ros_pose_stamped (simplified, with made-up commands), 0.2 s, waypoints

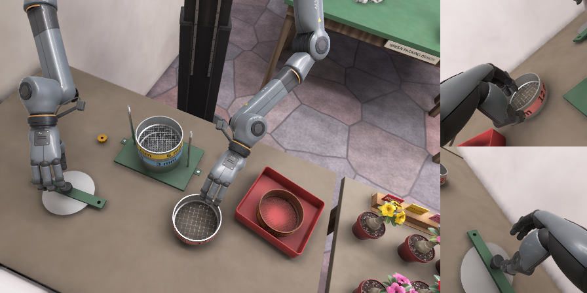R 626 -379 907, 26 5 -96, 95 18 26, 57, tips 17 10 124, 27 83 125, 6 84 124, -16 83 121. L 641 29 881, 30 -18 -94, -82 46 -35, 41, tips 17 -18 123, 26 -76 125, 6 -76 124, -15 -76 121. Base. Camera 1005 -62 1639, -56 13 -82, 2 99 14
right_pose: {position: {x: 0.6260, y: -0.3786, z: 0.9074}, orientation: {x: 0.632, y: 0.764, z: 0.102, w: 0.085}}
right_gripper: {position: 0.0566}
right_thumb: {thumb_x: 0.0169, thumb_y: 0.0104, thumb_z: 0.1237}
right_index: {index_x: 0.0269, index_y: 0.0834, index_z: 0.1246}
right_middle: {middle_x: 0.0056, middle_y: 0.0835, middle_z: 0.1242}
right_ring: {ring_x: -0.0159, ring_y: 0.0834, ring_z: 0.1211}
left_pose: {position: {x: 0.6407, y: 0.0292, z: 0.8811}, orientation: {x: -0.498, y: 0.849, z: -0.156, w: 0.087}}
left_gripper: {position: 0.0415}
left_thumb: {thumb_x: 0.0168, thumb_y: -0.0178, thumb_z: 0.1231}
left_index: {index_x: 0.0261, index_y: -0.0755, index_z: 0.1247}
left_middle: {middle_x: 0.0056, middle_y: -0.0761, middle_z: 0.1242}
left_ring: {ring_x: -0.0152, ring_y: -0.0760, ring_z: 0.1211}
base: {forward: 0.0000, left: 0.0000, turn_left: 0.000}

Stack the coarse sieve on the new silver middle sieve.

right_pose: {position: {x: 0.6259, y: -0.3781, z: 0.8834}, orientation: {x: 0.633, y: 0.763, z: 0.102, w: 0.088}}
right_gripper: {position: 0.0571}
right_thumb: {thumb_x: 0.0169, thumb_y: 0.0105, thumb_z: 0.1237}
right_index: {index_x: 0.0266, index_y: 0.0838, index_z: 0.1245}
right_middle: {middle_x: 0.0056, middle_y: 0.0837, middle_z: 0.1241}
right_ring: {ring_x: -0.0160, ring_y: 0.0836, ring_z: 0.1211}
left_pose: {position: {x: 0.6403, y: 0.0295, z: 0.8817}, orientation: {x: -0.498, y: 0.849, z: -0.156, w: 0.087}}
left_gripper: {position: 0.0413}
left_thumb: {thumb_x: 0.0169, thumb_y: -0.0171, thumb_z: 0.1233}
left_index: {index_x: 0.0260, index_y: -0.0759, index_z: 0.1247}
left_middle: {middle_x: 0.0056, middle_y: -0.0761, middle_z: 0.1244}
left_ring: {ring_x: -0.0156, ring_y: -0.0762, ring_z: 0.1211}
base: {forward: 0.0001, left: 0.0000, turn_left: 0.000}
